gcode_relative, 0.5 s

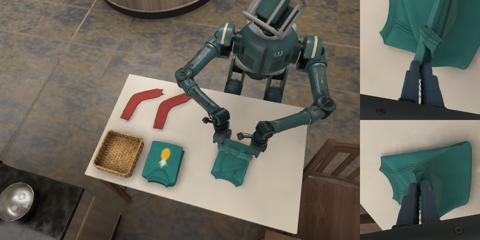R 568 -108 140, 18 11 -98, -98 9 -17, 5. L 588 32 135, 21 -13 -97, -97 10 -22, 5. Base. Camera 1095 -58 1407, -42 -20 -88, -28 96 -8

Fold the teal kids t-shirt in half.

T1 G91 G1 X49.1 Y-4.6 Z-43.1 A0.0 B0.2 C-0.2 S4.7
T2 G91 G1 X48.3 Y-4.9 Z-43.5 A-0.4 B-0.7 C0.0 S4.7
